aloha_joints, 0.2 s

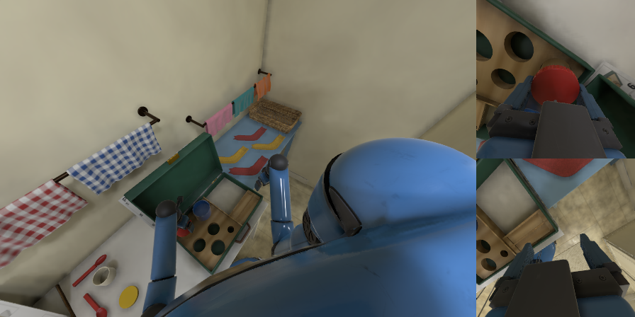R joints 29 -3 122 5 -110 -27, 392 -365 204, 17 0 -99, 0 -100 0, 94. L joints -20 3 96 0 -100 157, 433 86 102, 0 -1 -100, 69 73 -1, 86. Torso joints 785. Base. Head -29 51. Camera 97 -38 925, 55 -31 -78, -49 -87 0
[-0.348, 0.055, 1.684, 0.007, -1.738, 2.736, 0.92, 0.499, -0.061, 2.131, 0.085, -1.915, -0.463, 1.00, 0.785, 0.000, 0.000, 0.000, -0.513, 0.888]

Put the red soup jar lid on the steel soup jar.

[-0.350, 0.053, 1.686, 0.005, -1.739, 2.740, 0.82, 0.499, -0.061, 2.131, 0.085, -1.915, -0.464, 1.00, 0.785, 0.000, 0.000, 0.000, -0.513, 0.888]
